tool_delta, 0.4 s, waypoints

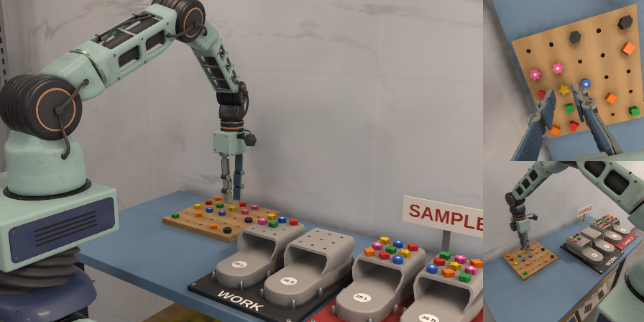R -28 472 1456, 0 100 -1, -61 -1 -79, 32. Base. Camera 536, 0 25 97, 100 1 0

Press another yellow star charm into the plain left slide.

R499499503501500500500 B500500500
